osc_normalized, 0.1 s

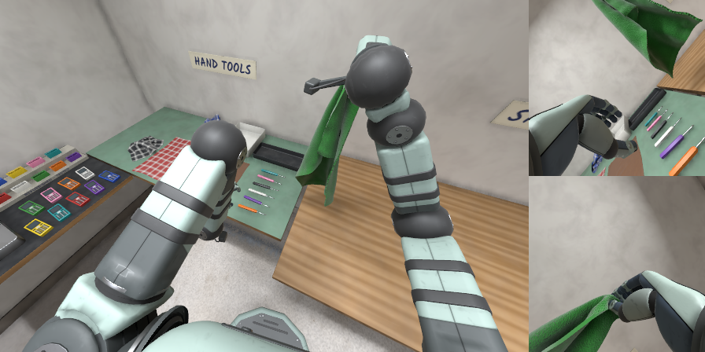R 596 -70 1382, 70 -10 -71, 70 -10 71, 0, tips 12 39 102, 15 51 106, 2 48 105, -11 43 102. L 464 214 1003, 56 -13 -82, -79 19 -58, 43, tips 12 -11 105, 18 -67 105, 3 -67 105, -11 -68 102. Base. Head 14 48. Camera 133 22 1526, 65 16 -75, 24 -97 0

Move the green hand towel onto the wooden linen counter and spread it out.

[0.000, 0.000, 0.000, 0.000, 0.000, 0.000, 1.00, 0.000, 0.000, 0.000, 0.000, 0.000, 0.000, 0.000, 0.000, 0.000, 0.000, 0.000, 0.000, 0.000, 0.000, 0.000, 0.000, 0.000, 0.000, -0.09, 0.000, 0.000, 0.000, 0.000, 0.000, 0.000, 0.000, 0.000, 0.000, 0.000, 0.000, 0.000, -0.030, -0.174, -0.022, 0.000, 0.000]
